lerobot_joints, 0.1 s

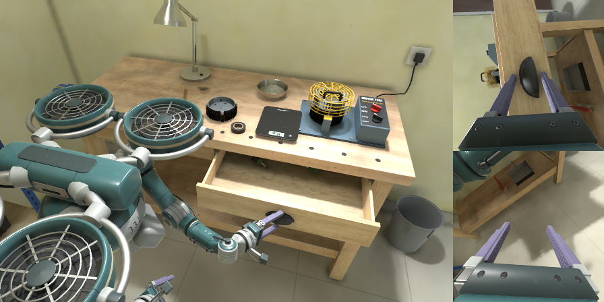R joints 15 49 -23 134 -105 73 4, 274 -73 9, 18 67 -72, 78 -54 -32, 80. L joints 40 -14 -18 57 -74 -82 169, 517 234 51, 54 81 -21, -11 -18 -98, 53. Torso joints 349. Camera 526 -406 905, -22 72 -66, 96 29 0
{"right_j1.pos": 15.2, "right_j2.pos": 49.5, "right_j3.pos": -23.3, "right_j4.pos": 134.1, "right_j5.pos": -104.5, "right_j6.pos": 73.0, "right_j7.pos": 4.2, "right_grip.pos": 100, "left_j1.pos": 40.2, "left_j2.pos": -13.7, "left_j3.pos": -18.4, "left_j4.pos": 57.4, "left_j5.pos": -74.5, "left_j6.pos": -81.7, "left_j7.pos": 169.0, "left_grip.pos": 66, "t1.pos": 348.5}

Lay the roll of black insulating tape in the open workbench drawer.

{"right_j1.pos": 15.3, "right_j2.pos": 49.5, "right_j3.pos": -23.2, "right_j4.pos": 134.1, "right_j5.pos": -104.5, "right_j6.pos": 73.0, "right_j7.pos": 4.2, "right_grip.pos": 100, "left_j1.pos": 40.2, "left_j2.pos": -13.7, "left_j3.pos": -18.2, "left_j4.pos": 57.5, "left_j5.pos": -74.3, "left_j6.pos": -81.6, "left_j7.pos": 168.4, "left_grip.pos": 75, "t1.pos": 348.3}
